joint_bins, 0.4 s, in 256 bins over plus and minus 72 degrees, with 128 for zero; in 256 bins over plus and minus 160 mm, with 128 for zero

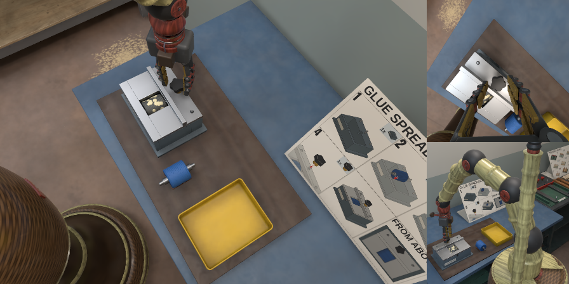R joints 5 27 37 82 0 33 147, 620 -53 134, 1 0 -100, 46 -89 0, 49. Torso joints 367. Camera 328 -405 832, 31 22 -92, 66 -75 4

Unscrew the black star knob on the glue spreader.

128 128 128 128 128 128 146 47 128
